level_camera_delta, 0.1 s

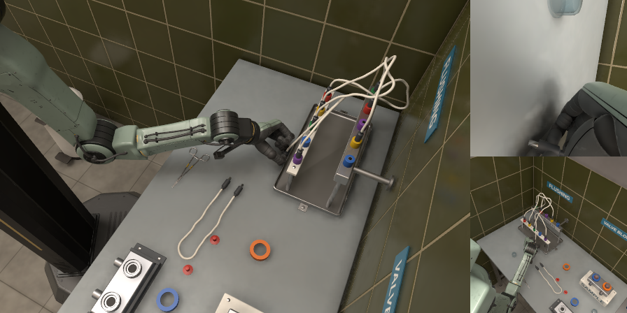R 159 886 585, 71 60 -36, 26 26 93, 0, tips 22 41 127, 25 68 129, 8 52 86, -13 49 75. Base. Camera 1770, 0 83 55, 100 0 0

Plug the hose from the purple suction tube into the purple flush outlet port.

Rt504527484i506473482m500500496r500500497 B500500500
